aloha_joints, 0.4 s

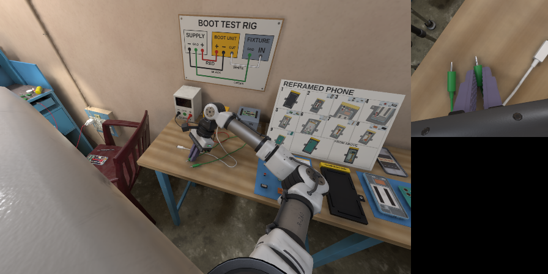R joints 10 75 -79 98 103 -93 -67, 557 364 15, -43 18 -88, 40 92 -1, 10. Torso joints 607. Base. Camera 236 50 545, 59 44 -68, 60 -80 0
[0.172, 1.312, -1.379, 1.711, 1.799, -1.623, -1.177, 0.09, 0.607, 0.000, 0.000, 0.000]

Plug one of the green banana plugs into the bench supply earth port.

[0.129, 1.373, -1.341, 1.686, 1.813, -1.641, -1.043, 0.00, 0.607, 0.000, 0.000, 0.000]
